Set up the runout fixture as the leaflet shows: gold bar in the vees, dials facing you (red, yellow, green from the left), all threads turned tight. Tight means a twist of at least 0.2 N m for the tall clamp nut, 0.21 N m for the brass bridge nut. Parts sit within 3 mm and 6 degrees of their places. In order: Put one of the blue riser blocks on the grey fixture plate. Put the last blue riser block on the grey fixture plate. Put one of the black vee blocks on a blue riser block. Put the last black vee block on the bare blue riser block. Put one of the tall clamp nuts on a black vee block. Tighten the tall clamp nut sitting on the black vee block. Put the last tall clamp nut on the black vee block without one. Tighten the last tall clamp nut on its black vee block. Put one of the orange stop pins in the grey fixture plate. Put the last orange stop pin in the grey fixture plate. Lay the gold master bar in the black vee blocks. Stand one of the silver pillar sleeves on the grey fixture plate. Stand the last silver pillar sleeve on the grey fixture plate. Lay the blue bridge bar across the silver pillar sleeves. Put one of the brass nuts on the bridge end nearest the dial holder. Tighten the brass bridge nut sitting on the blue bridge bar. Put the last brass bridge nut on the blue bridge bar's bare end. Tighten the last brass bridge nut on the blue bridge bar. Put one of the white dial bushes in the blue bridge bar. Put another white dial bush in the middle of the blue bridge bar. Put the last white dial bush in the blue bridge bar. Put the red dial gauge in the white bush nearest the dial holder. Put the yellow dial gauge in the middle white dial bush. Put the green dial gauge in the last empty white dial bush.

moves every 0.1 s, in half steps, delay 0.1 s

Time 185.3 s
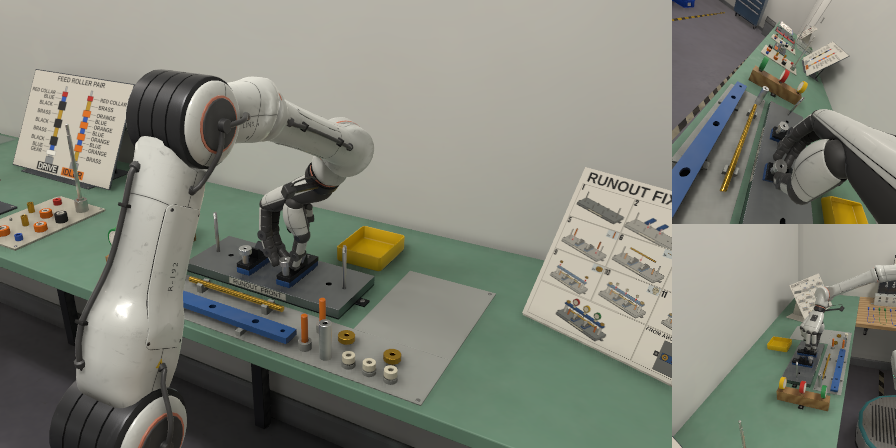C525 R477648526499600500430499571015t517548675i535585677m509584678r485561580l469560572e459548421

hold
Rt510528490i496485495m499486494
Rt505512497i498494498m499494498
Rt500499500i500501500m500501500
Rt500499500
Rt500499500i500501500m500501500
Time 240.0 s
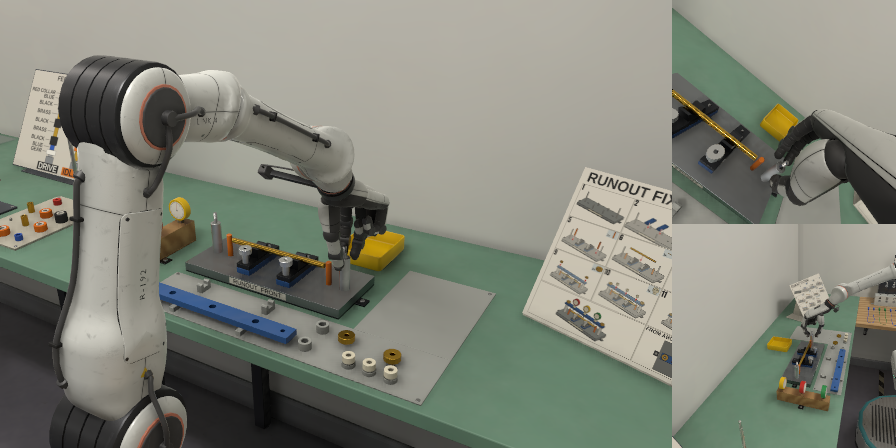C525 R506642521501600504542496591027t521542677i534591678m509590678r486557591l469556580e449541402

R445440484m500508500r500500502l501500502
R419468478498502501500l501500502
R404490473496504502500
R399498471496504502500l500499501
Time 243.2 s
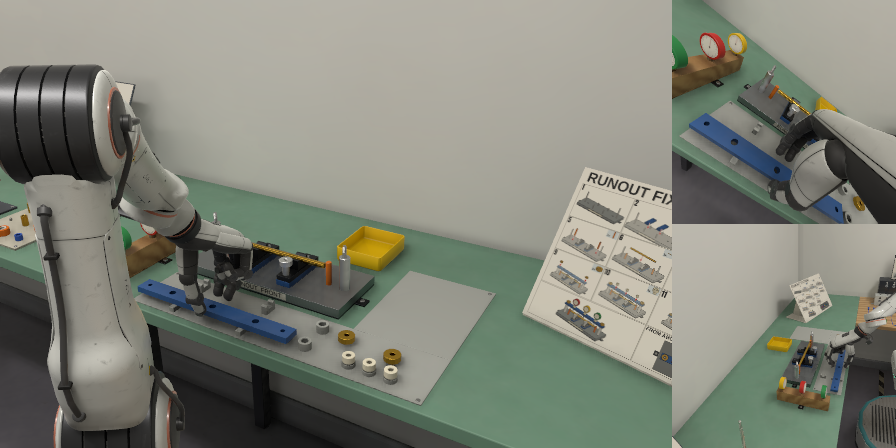C525 R444657504499600500550501587045t521533677i534600678m509599678r486557594l470555585e441539385

R502514499500500500500
hold
hold
hold
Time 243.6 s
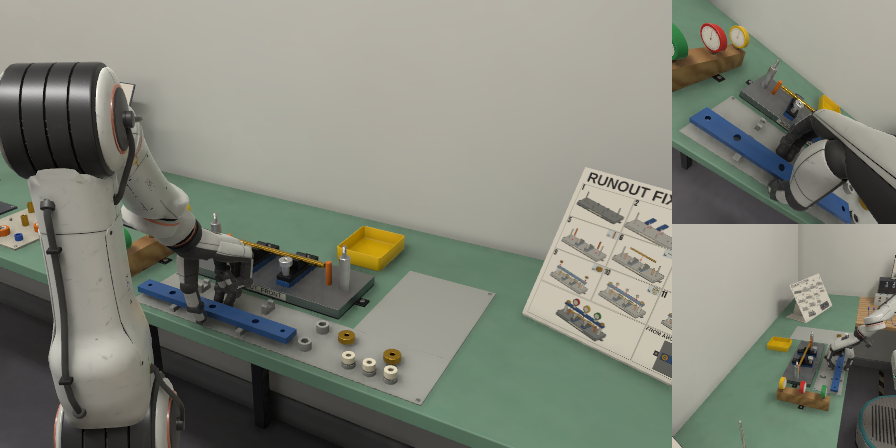C525 R444661504499600499550501587045t521533677i534600678m509599678r486557594l470555585e441539387

Rt500506500i500495500m500495500
hold
Rt500506500i500495500m500495500
Rt500505500i500495500m500495500
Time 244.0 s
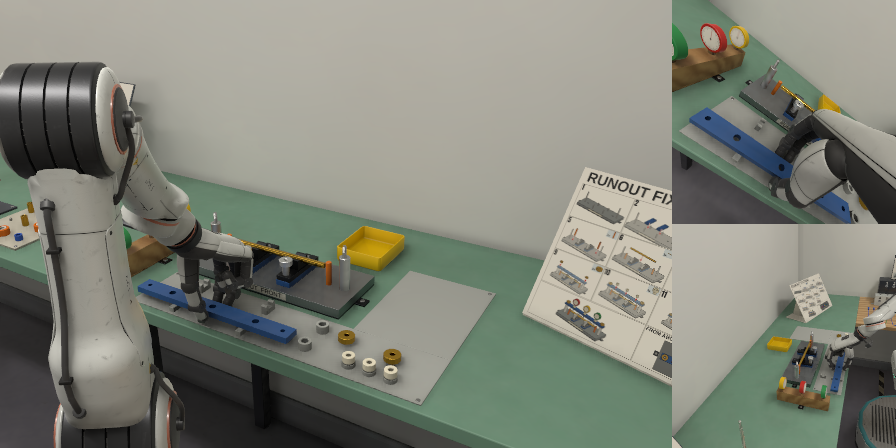C525 R444661504499600499550501587037t521538677i534596678m509595678r486557594l470555585e441539387

Rt500505500i500495500m500495500
Rt500500499i500498500m500499500
Rt501514496i499494498m500494497r500500498l501501499
Rt502528491i498488496m499488495r500500496l501501496
Rt504538486i497483494m499483492r500500496
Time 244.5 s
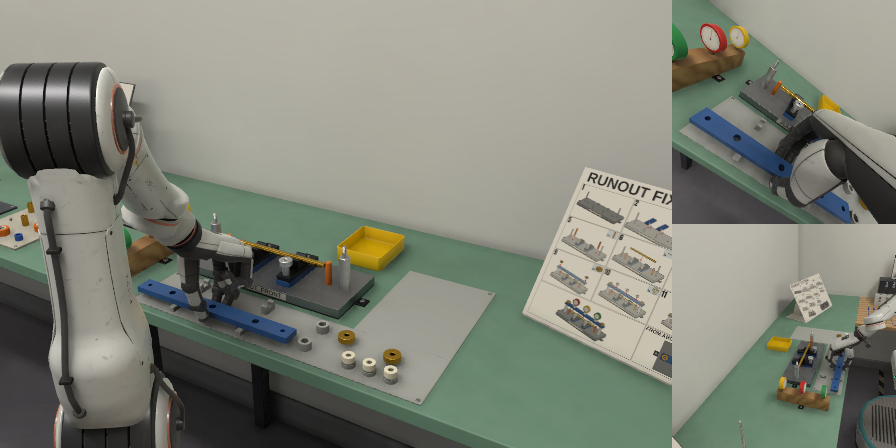C525 R444661504499600499550501587029t521541676i534592678m509592678r486557593l470556584e441539387

Rt504537487m499483493r500500496l501501496
R502488499i498483494r500500496l501501497
R502468499r500500496l501501497
R504440505r500501496l500501497
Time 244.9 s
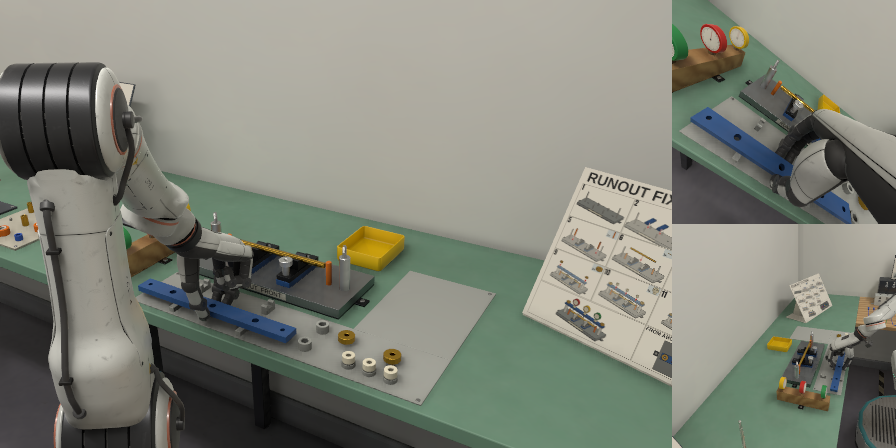C525 R444660504499600499550501587028t521542676i533591678m509591677r486557587l470557579e441539387

R510412513r500501496l500500497
R523404527r500501496l500501497
R533410542
R545426559r499501497l500501498
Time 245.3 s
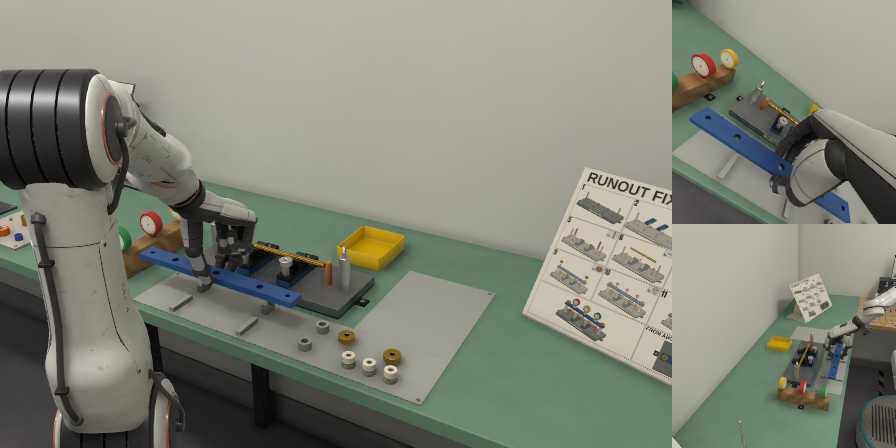C525 R446645507499600500550500587028t521542676i534591677m509591677r486558583l470558575e441539381

R557442572
R562464580r499502498l500501498
R564484584
R561494578
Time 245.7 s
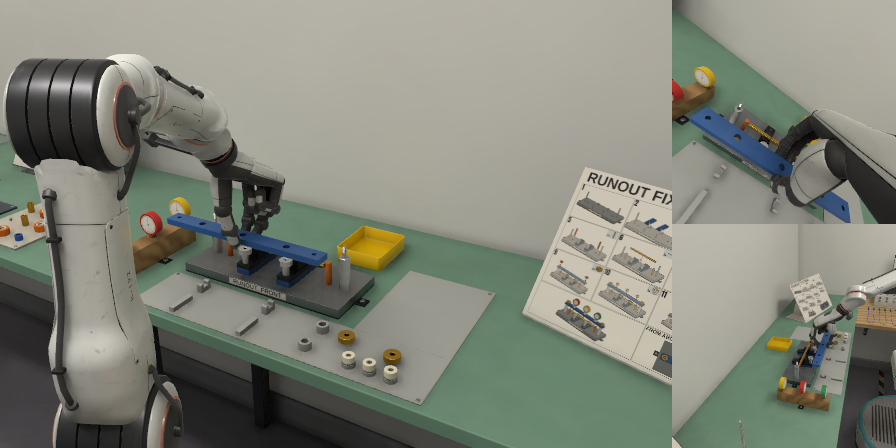C525 R459632525499600498549502587028t521542676i534591677m509591677r486559580l469559572e441539392

R558496571
R547498558
R533502542
R518502523
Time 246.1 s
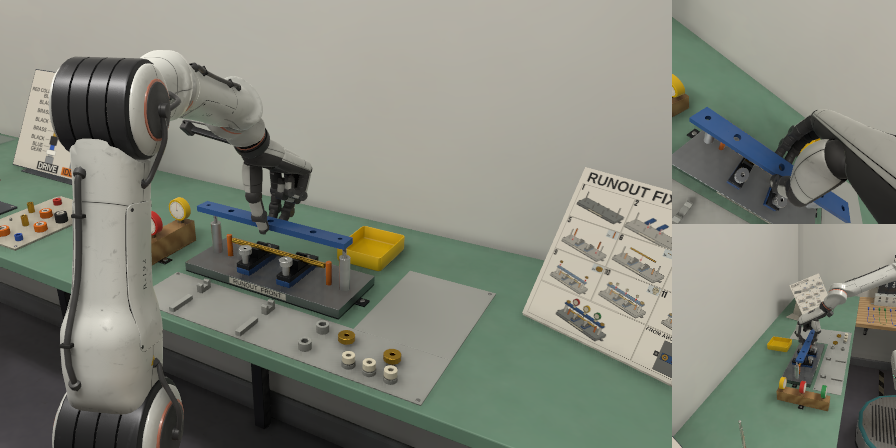C525 R470633540498600498549503587028t521542676i534591677m509591677r486560580l469560572e444542409

R507498506
hold
hold
hold
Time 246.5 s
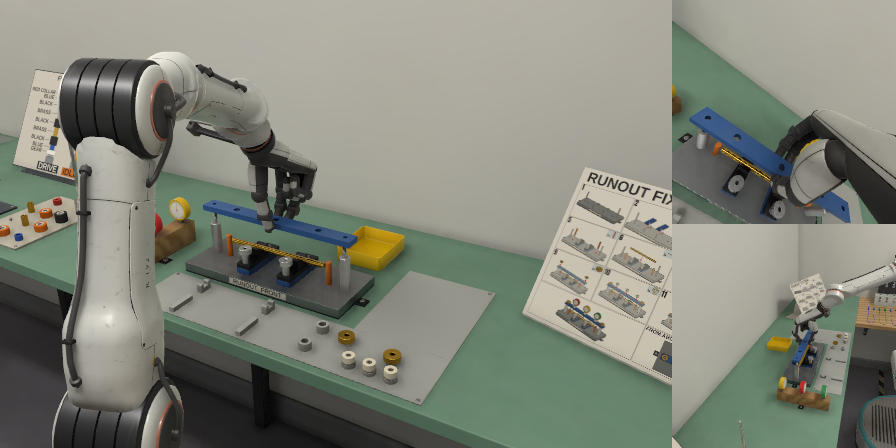C525 R471634542499600499550501587028t521542676i534591677m509591677r486560580l469560572e445543412

hold
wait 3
R501502497
R501506497499500498500
R501508497
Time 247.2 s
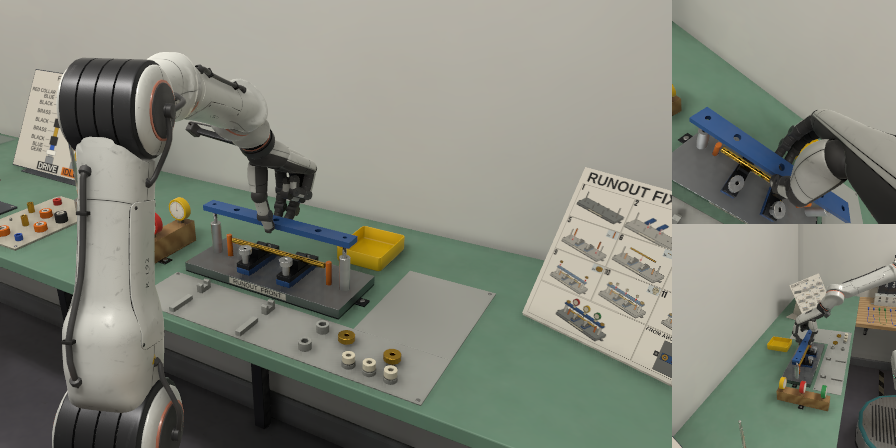C525 R471634542499600499550501587028t521542676i534591677m509591677r486560580l469560572e445543412

R499506498
R498506496
R498506496
R501508497
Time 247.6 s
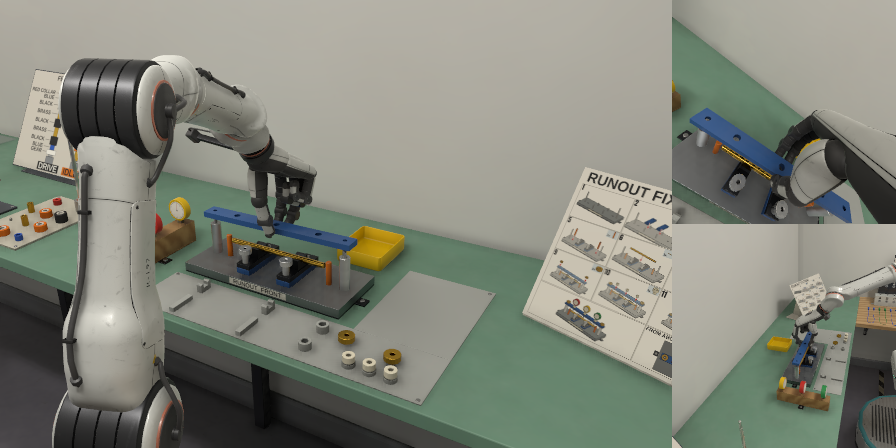C525 R471637542500600499550501587028t521542676i534591677m509591677r486560580l469560572e445543412

R501508497
R501506497
R501506497
R501506497
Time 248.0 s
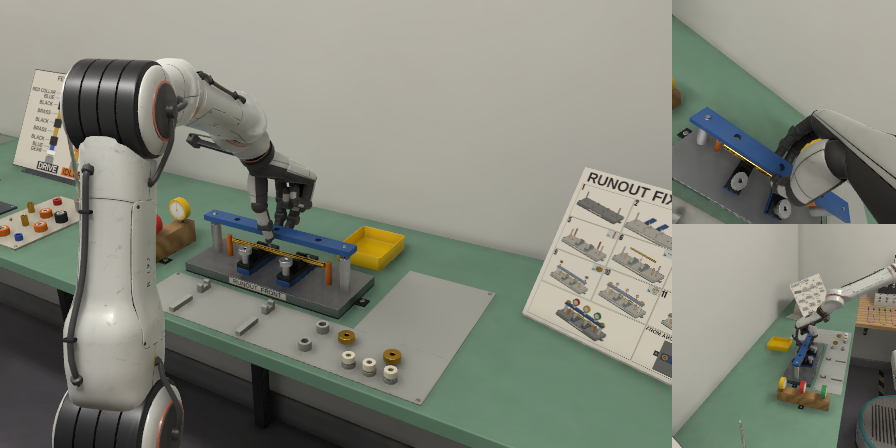C525 R471639542500600499550501587028t521542676i534591677m509591677r486560580l469560572e445543413

R501506497
R499506498
R499504498
R501500497
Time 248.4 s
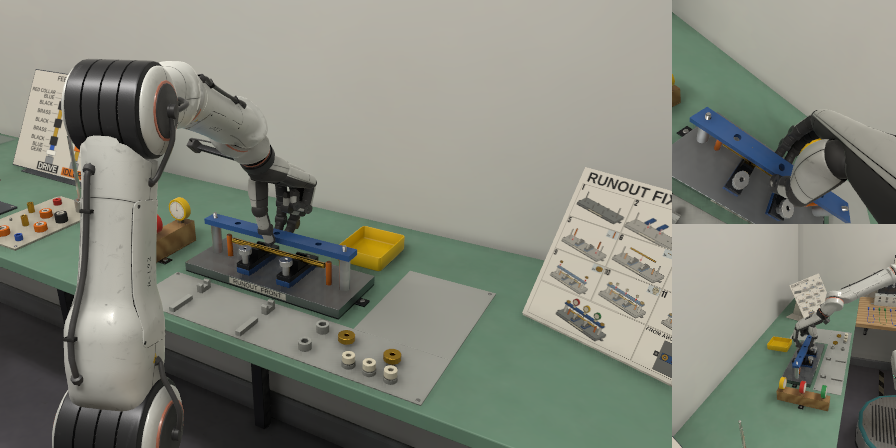C525 R471642542500600499550501587028t521542676i534591677m509591677r486560580l469560572e445543414

hold
hold
R501496497
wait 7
R501498497t502526492i498488497m499488496r500501500
Rt501508498i499496499m500496499l499500500
Rt500499500i500501500m500501500r501500500
Rt500499500i500501500m500501500
Rt500499500i500502500m500502500
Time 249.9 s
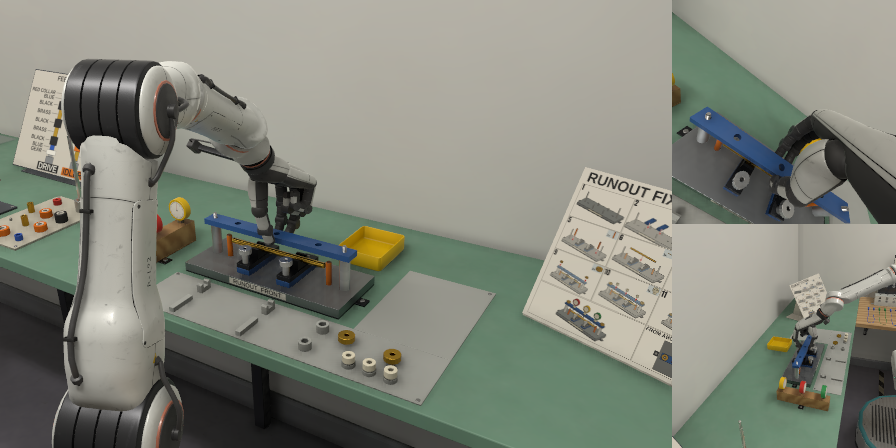C525 R471642542500600499550501587030t521541677i534592678m509592678r486560580l468560572e445543414

Rt500498500i500502500m500502500r499500500l501500500
Rt500494500i500505500m500505500r499499502l501500502
Rr499499505l502496504
Rt500497500i500502500r500499505l502495506
Rr500498509l500499506
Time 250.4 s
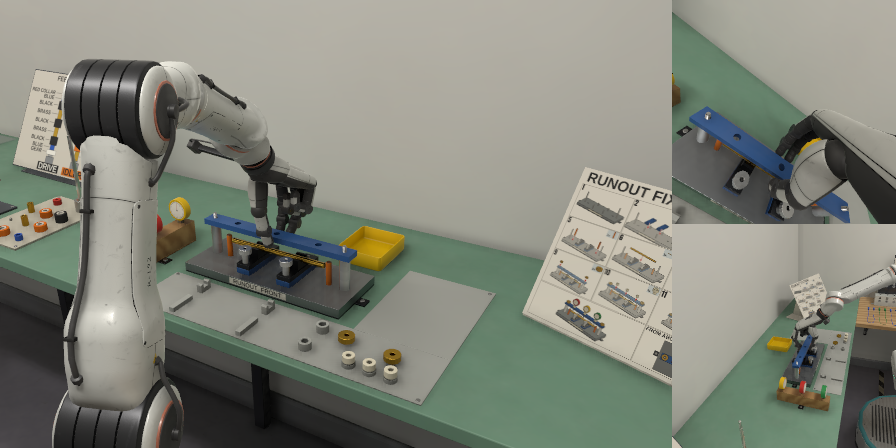C525 R472642542500600499550501587042t521535677i534598678m509598678r486559582l469558574e445543414

R499492498l501500504
R499474498r500499507l501499504
R504456490t500503500i500498500m500498500l501499505
R519454464500498500500t500506499m500497499r500500501l500500503
